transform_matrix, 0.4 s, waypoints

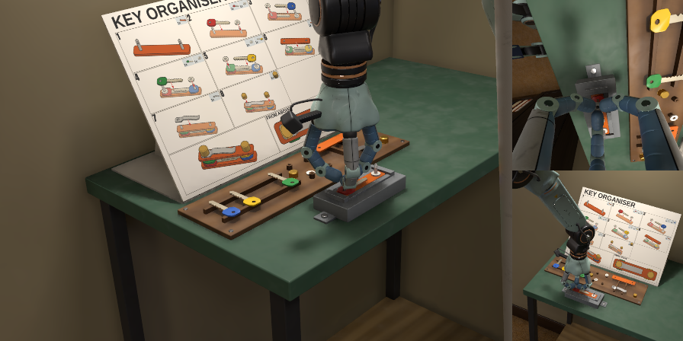R 412 -221 42, 1 0 -100, 77 -64 1, 8, tips 0 -12 133, 10 6 133, -11 6 133. Base. Camera -171 484 495, 67 -61 -43, -70 -71 -6
matrix: 0.640 0.769 0.006 0.412 0.769 -0.640 -0.005 -0.221 0.000 0.007 -1.000 0.042; gripper: 0.008; thumb: 0.000 -0.012 0.133; index: 0.010 0.006 0.133; middle: -0.011 0.006 0.133
base: 0.000 0.000 0.000

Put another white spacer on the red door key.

matrix: 0.647 0.762 0.009 0.412 0.762 -0.647 -0.003 -0.221 0.003 0.009 -1.000 0.033; gripper: 0.000; thumb: 0.000 -0.010 0.131; index: 0.006 0.004 0.130; middle: -0.007 0.004 0.130
